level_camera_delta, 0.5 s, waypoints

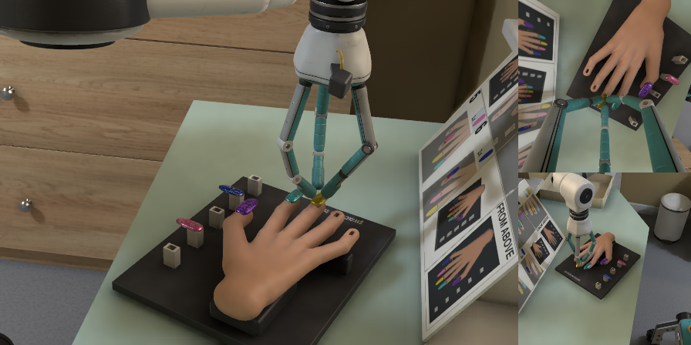R 92 433 698, 0 100 0, -86 0 51, 8, tips 0 -10 200, 9 5 200, -10 6 199. Camera 509, 2 51 86, 100 -4 0

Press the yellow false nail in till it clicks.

R500506498500500500492t500507500i492495500m507495500
